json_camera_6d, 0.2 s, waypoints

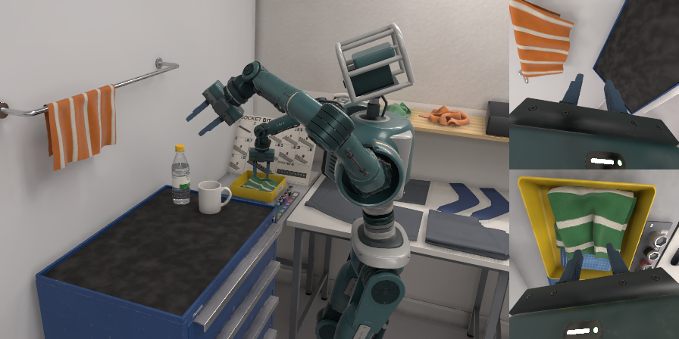R 30 24 2326, -2 93 37, 99 6 -9, 44. L -155 -121 1383, -77 56 32, 63 74 22, 40. Base. Camera 973, 2 -93 -37
{"right": {"position": [0.030, 0.024, 2.326], "rotation": [0.109, -0.367, 0.924, 0.994, 0.059, -0.094], "gripper": 0.044}, "left": {"position": [-0.155, -0.121, 1.383], "rotation": [0.113, -0.368, 0.923, 0.631, 0.744, 0.219], "gripper": 0.040}, "base": [0.000, 0.000, 0.000]}

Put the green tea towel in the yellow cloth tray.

{"right": {"position": [0.027, 0.030, 2.320], "rotation": [0.246, -0.355, 0.902, 0.969, 0.110, -0.222], "gripper": 0.047}, "left": {"position": [-0.154, -0.121, 1.383], "rotation": [0.113, -0.368, 0.923, 0.631, 0.744, 0.219], "gripper": 0.040}, "base": [0.000, 0.000, 0.000]}
